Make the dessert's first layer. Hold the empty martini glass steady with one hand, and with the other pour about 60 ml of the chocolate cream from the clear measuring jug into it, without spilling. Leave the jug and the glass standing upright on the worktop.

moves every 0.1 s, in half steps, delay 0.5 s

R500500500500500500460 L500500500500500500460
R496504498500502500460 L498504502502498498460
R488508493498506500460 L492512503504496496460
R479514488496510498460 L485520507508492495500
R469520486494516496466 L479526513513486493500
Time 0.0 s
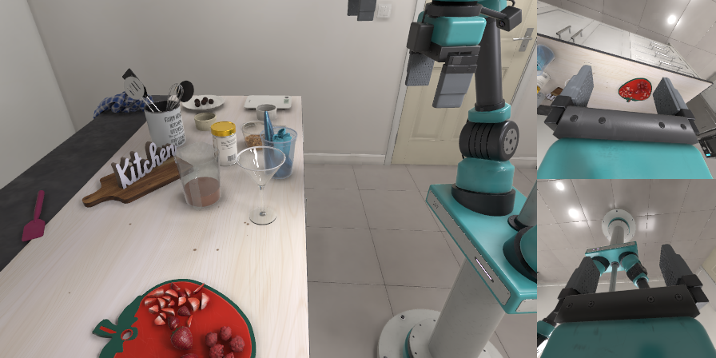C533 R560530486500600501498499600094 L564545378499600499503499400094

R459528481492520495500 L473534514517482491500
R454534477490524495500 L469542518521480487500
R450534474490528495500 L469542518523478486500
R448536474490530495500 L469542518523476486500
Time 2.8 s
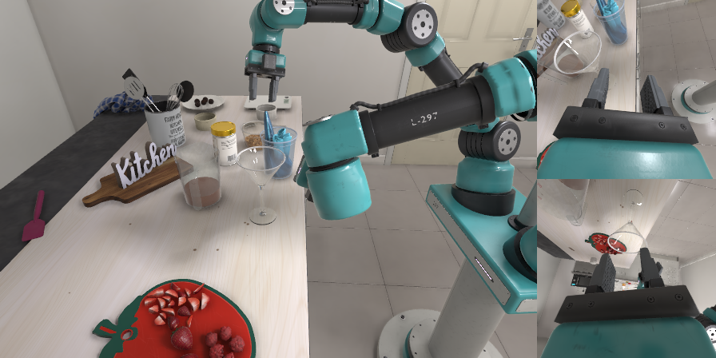C533 R493575453489588453597520514040 L523594400492537592594534494050

R444536474488530495500 L463538511525478486500
R446536476488530495500 L461542511525478486500
R451532478492524497500 L465540510521478487500
R457528481492520497500 L469534510517480489500
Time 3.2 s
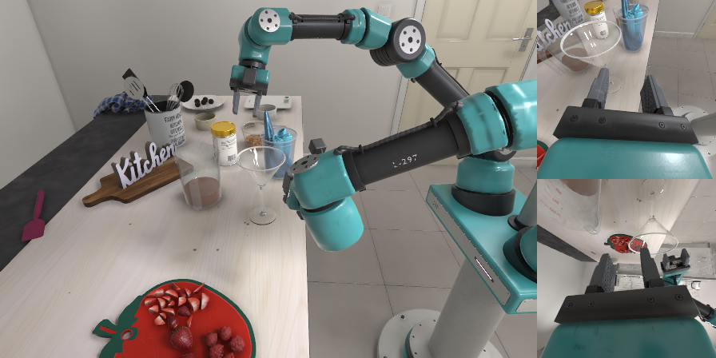C533 R482583448481584449598516490040 L515603403478522595596522517050

R467522484494516498500 L475526506513486493500
R477516490496512498500 L482520505510490495500
R486508493498506500500 L490512503506494496500
hold
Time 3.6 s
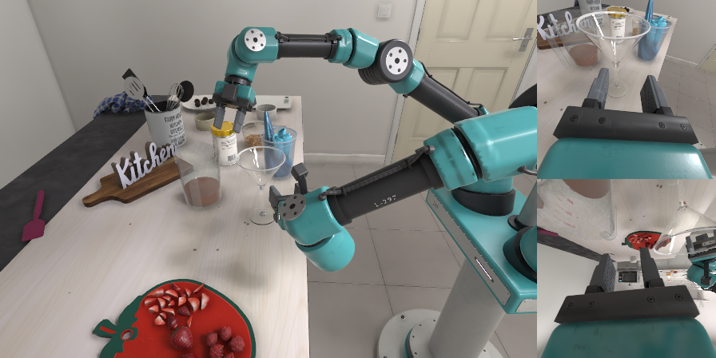C533 R470590443473581448594511469040 L507612406464509593593508535050

L498500500
hold
R498500500
hold
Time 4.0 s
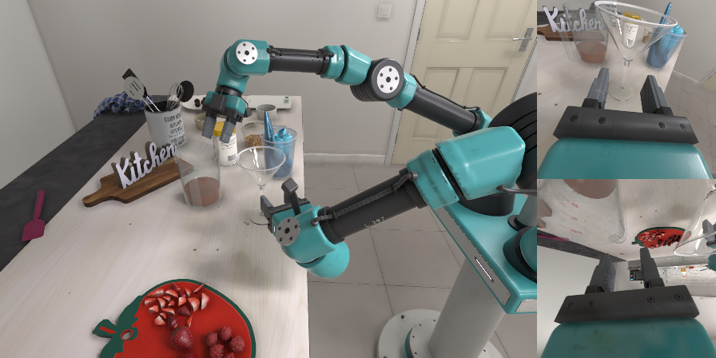C533 R465594440470580448591508460040 L503616407457504590590500543050

hold
R500500500 L500502502
R498510498500502500500 L497508510
R496520498 L492516522
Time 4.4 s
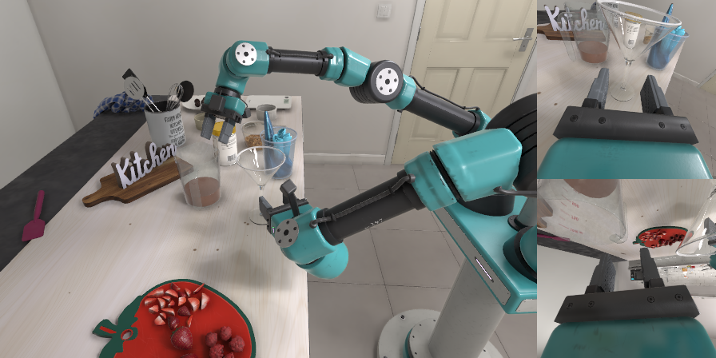C533 R464594440470580448591509460040 L502616407457504590590500543050

R492530497 L487528535
R490542495 L485538547
R492550493 L482540555
R494552496500502500500 L478534559
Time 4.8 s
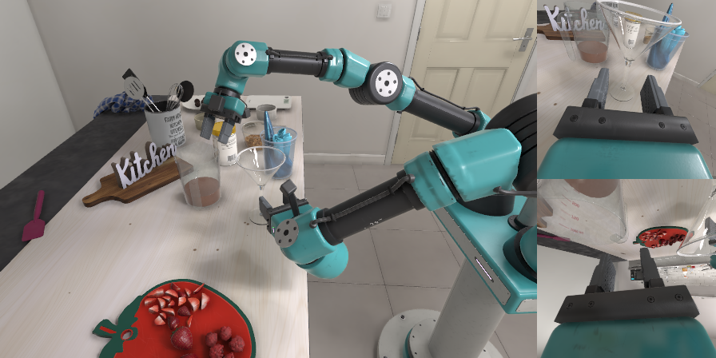C533 R464595440469580448591509459040 L502617408457504590590500543050

R496546496 L478522549
R496536496 L483514541
R498526498 L486508529
R498520498 L488506523
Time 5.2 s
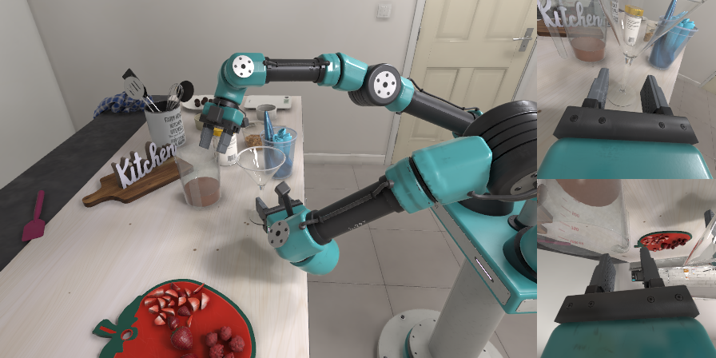C533 R462602439469580448591509459040 L499623416457504590590500543050

R500510498
L498500504
R500500500
hold
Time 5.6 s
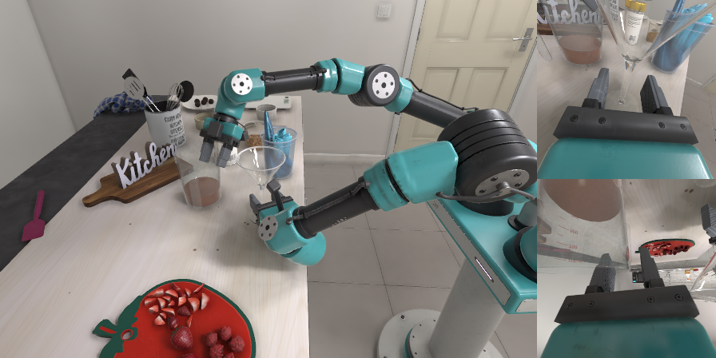C533 R462611438469580448591509458040 L495628426457504590590500543050

R500500500500500500497 L502500498500500500497
hold
R500500500500500500497 L500500500500500500497
hold
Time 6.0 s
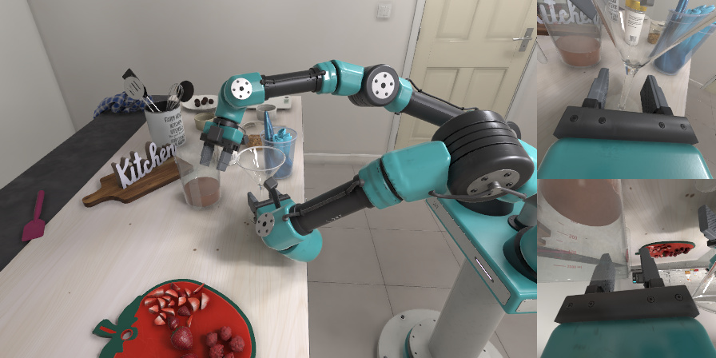C533 R462613438469580448591509458040 L494628428457504590590500543050

R500500500500500500497 L500500500500500500497
L500500500
R500500500500500500497 L500500500500500500497
hold
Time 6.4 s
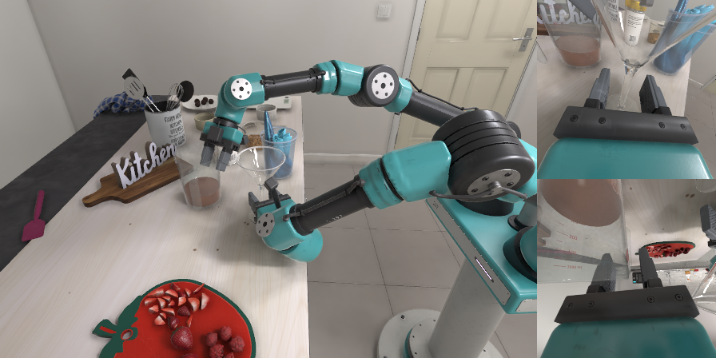C533 R462613438469580448591509458035 L494628428457504590590500543045

R500500500500500500497 L500500500500500500497
hold
R500500500500500500497 L500500500500500500497
hold
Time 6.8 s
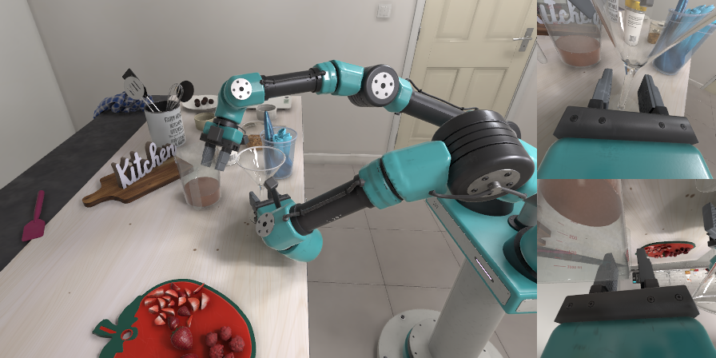C533 R462613438469580448591509458029 L494628428457504590590500543038

R500500500500500500497 L500500500500500500497
hold
R500500500500500500497 L500500500500500500497
hold
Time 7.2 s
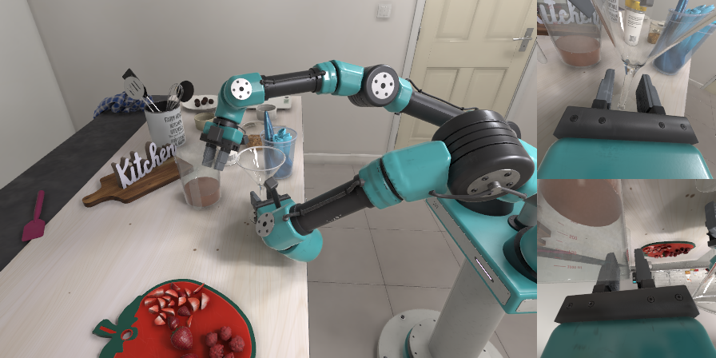C533 R462613438469580448591509458023 L494628428457504590590500543032

R500500500500500500497 L500500500500500500497
hold
R500500500500500500497 L500500500500500500497
hold
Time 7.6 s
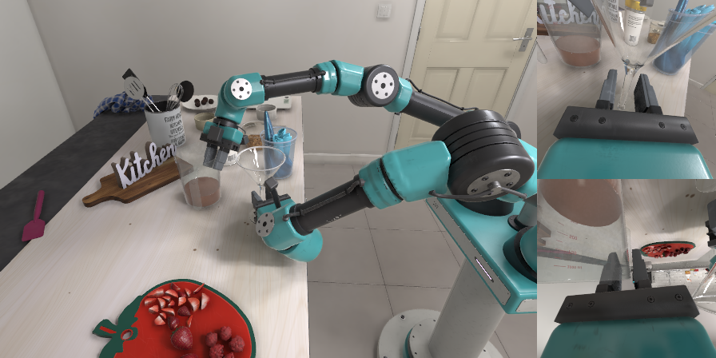C533 R462613438469580448591509458017 L494628428457504590590500543027

R500500500500500500497 L500500500500500500497
hold
L500500500500500500497
hold
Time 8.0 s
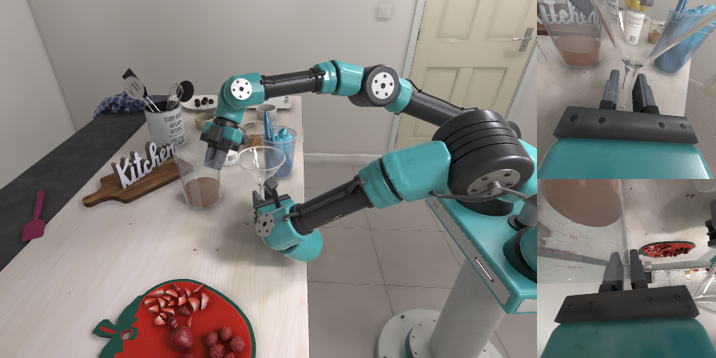C533 R462613438469580448591509458012 L494628428457504590590500543021

L500500500500500500497
hold
L500500500500500500497
hold
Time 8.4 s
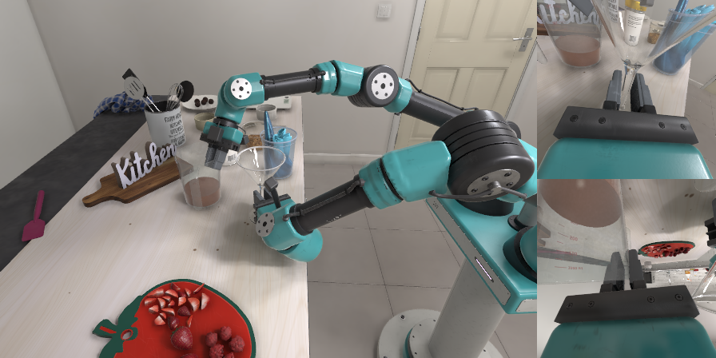C533 R462613438469580448591508458011 L494628428457504590590500543015

hold
hold
R500500500500498500500
R510500503500494502500 L502496494
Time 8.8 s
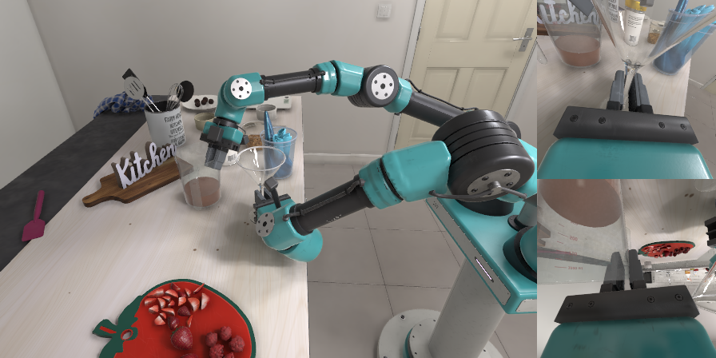C533 R462613438469580448591508458011 L494628428457504590590500543010

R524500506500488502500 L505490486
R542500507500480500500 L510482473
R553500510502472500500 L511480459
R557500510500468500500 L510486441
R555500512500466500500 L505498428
